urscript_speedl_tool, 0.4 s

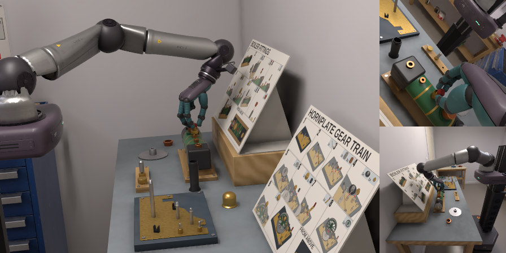R -10 445 1596, 0 100 -2, -89 -1 -45, 12, tips 16 35 124, 24 61 125, 6 63 125, -10 43 56, -22 42 51. Base. Camera 584, -2 27 96, 100 6 0

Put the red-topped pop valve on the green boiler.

speedl(in_tool([-0.007, 0.003, -0.003, 0.02, -0.01, -2.15]), a=5)
rq_move(201)
set_thumb([0.000, -0.009, 0.000])
set_index([0.000, 0.010, 0.000])
set_middle([0.000, 0.007, 0.000])
set_ring([0.000, -0.002, 0.003])
set_little([0.000, 0.000, 0.000])
set_base([0.000, 0.000, 0.000])
